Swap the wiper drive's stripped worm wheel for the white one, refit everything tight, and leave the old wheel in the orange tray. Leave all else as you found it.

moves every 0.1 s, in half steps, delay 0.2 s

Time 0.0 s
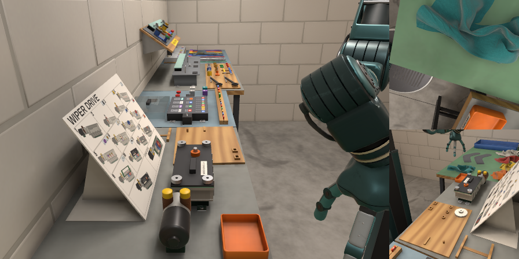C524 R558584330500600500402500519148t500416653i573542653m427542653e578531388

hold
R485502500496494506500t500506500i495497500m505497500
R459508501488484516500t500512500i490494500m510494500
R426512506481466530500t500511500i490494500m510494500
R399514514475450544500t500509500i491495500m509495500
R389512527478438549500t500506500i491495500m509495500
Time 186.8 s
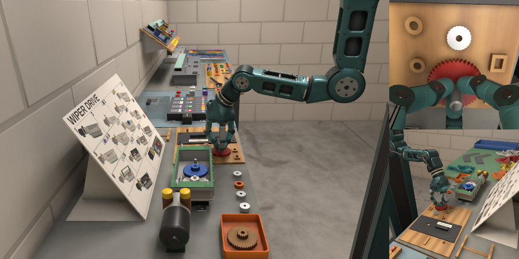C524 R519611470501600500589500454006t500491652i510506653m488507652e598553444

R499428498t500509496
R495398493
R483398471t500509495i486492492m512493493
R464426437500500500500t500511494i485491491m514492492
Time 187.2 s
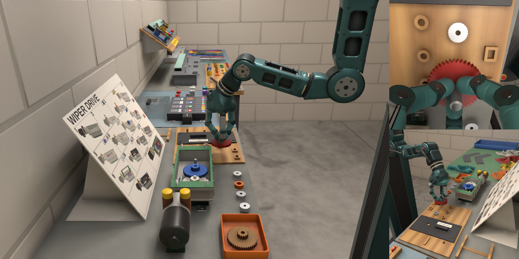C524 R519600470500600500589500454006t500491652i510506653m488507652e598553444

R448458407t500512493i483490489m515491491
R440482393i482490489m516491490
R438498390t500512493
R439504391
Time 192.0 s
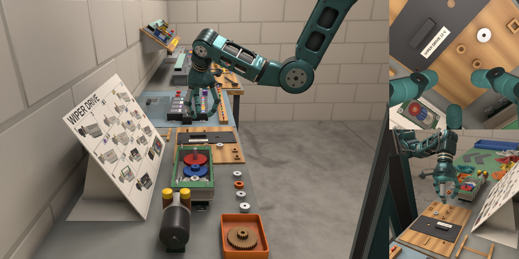C524 R504589493500600499515499401041t500471653i525515652m475515653e567548455

R502588523503510501500
R502572504
R501544497502500499500
R499518498
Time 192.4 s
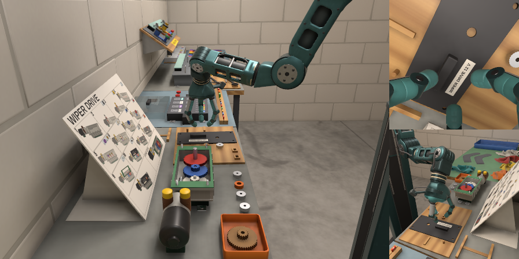C524 R505605501500600499502499400041t500471653i525515652m475515653e566548458

R497504499
hold
hold
R502518499
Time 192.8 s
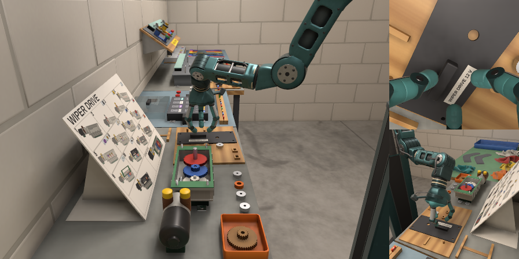C524 R505607501500600500502500400041t500471653i525515652m475515653e566547458

R503534501
R503536501
R501526502501500502500
R500516500
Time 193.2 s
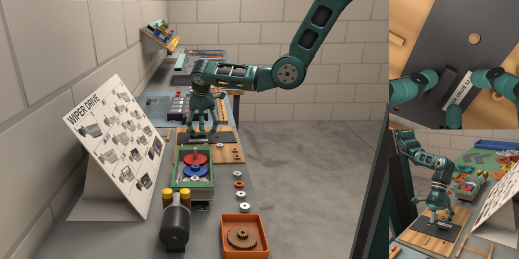C524 R505613501501600500503500400041t500471653i525515652m475515653e566547458

hold
hold
hold
hold
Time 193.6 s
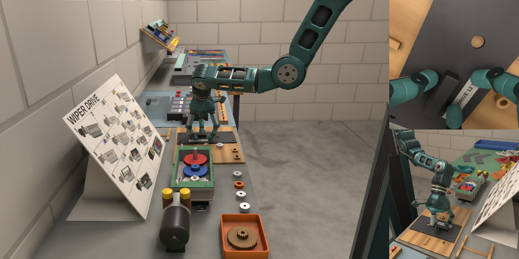C524 R505615501500600500503500400041t500471653i525515652m475514652e566547458

Rt500505500i497498500m504498500
hold
Rt500505500i497498500m504498500
Rt500501500i497498500m504498500
Rt500499500i497498500m504498500
Ri497498500m504498500
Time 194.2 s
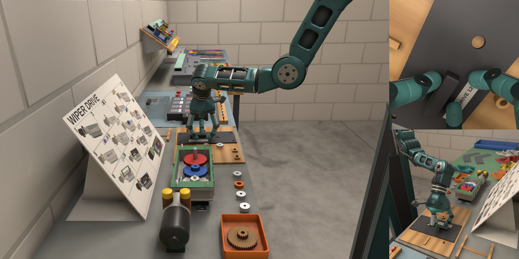C524 R505615501500600500503500400033t500476653i523513652m478512652e566548458

Ri497498500m504498500
Ri497498500m504498500
Ri496498500m504498500
Rm504498500
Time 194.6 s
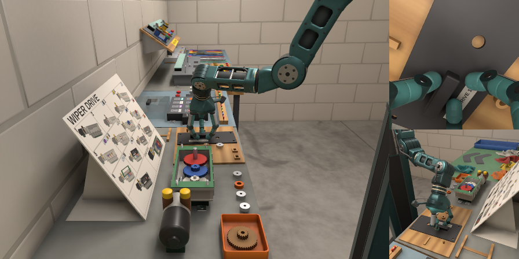C524 R505615501500600500503500400028t500475652i519511652m483510652e566548458

Ri496498500m504498500
Ri496498500m504498500
Ri496498500m504498500
Ri496498500m504497500
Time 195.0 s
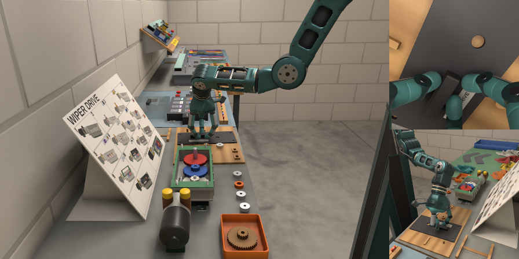C524 R505615501500600500503500400021t500475652i515509652m488507652e566548458

Ri496498500m505497500
Ri496498500m505497500
Ri496498500m505497500
Ri496498500
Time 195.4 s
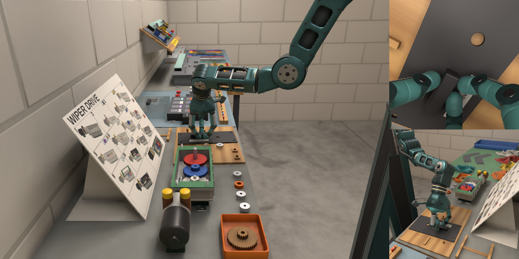C524 R505615501500600500503500400015t500474653i510506652m492505653e566547458

Ri496498500
Rt500507498i494496497m507496496
Rt500518493i481489486m521488485
Rt500528485i470483473m532482471
Rt500530483i468481469m535480466
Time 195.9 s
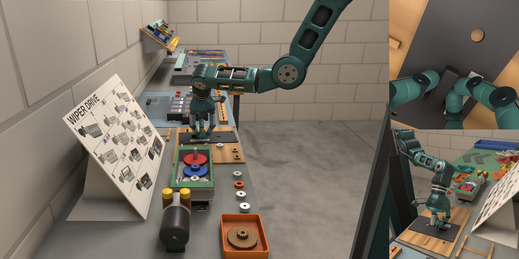C524 R505614501500600500503500400011t500474653i507504653m494503653e566547458

hold
hold
R500482500
R498460501
R498430501
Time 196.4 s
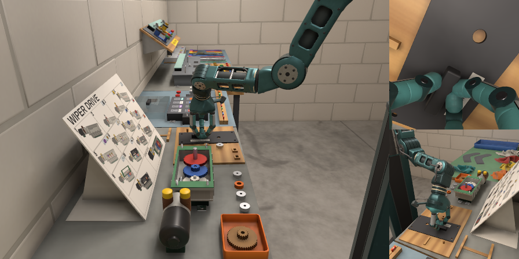C524 R505615501500600500503500400007t500477652i505503651m495503652e566548458

R499406498500498500500
R499396487500492500500
R497400469499484498500
R496430436499466498500
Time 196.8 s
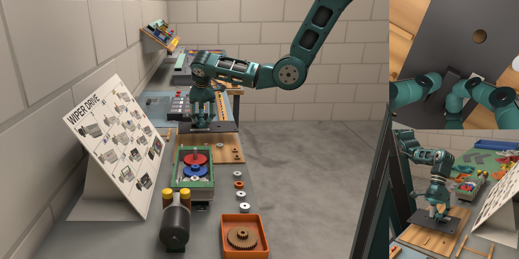C524 R505598501499600500504500400007t500477652i505503651m495503652e567548457

R494462407500450500500
R495486389500442500500
R493496385500440500500
R494500387499440498500
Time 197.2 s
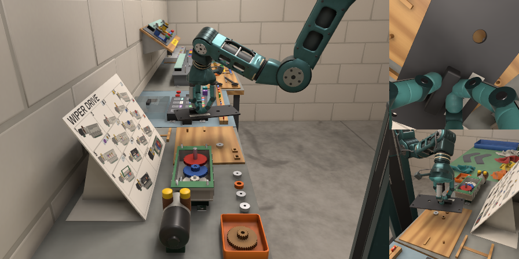C524 R504585485500600500531500405007t500477652i505503651m495503652e571550451

R494500387499440498500
R494502387498440501500
R494502387498440501500
R494500387498440501500
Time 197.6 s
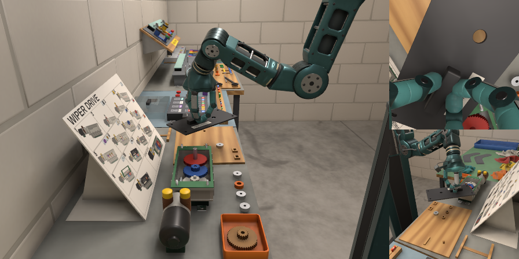C524 R503585464501600501566500425007t500477652i505503651m495503652e575551446

R491498386498440501500
R492500388497440499500
R494500391497442499500
R494504411498454501500
